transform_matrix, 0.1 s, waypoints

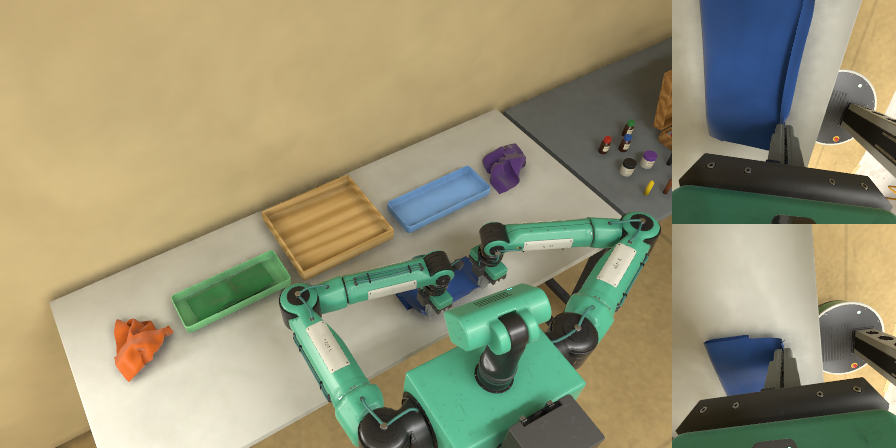R 411 -296 43, -1 -1 -100, -100 -5 1, 2. L 404 -108 42, 0 0 -100, -100 -5 0, 1. Base. Camera -326 536 1566, 58 -28 -77, -46 -89 -2
right matrix: 0.047 -0.999 -0.008 0.411 -0.999 -0.047 -0.009 -0.296 0.008 0.009 -1.000 0.043; gripper: 0.002
left matrix: 0.046 -0.999 0.000 0.404 -0.999 -0.046 0.002 -0.108 -0.002 0.000 -1.000 0.042; gripper: 0.001
base: 0.000 0.000 0.000

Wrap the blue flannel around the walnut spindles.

right matrix: 0.050 -0.999 -0.010 0.408 -0.999 -0.050 -0.006 -0.297 0.006 0.011 -1.000 0.021; gripper: 0.000
left matrix: 0.053 -0.999 0.002 0.402 -0.999 -0.053 0.002 -0.107 -0.002 -0.002 -1.000 0.020; gripper: 0.000
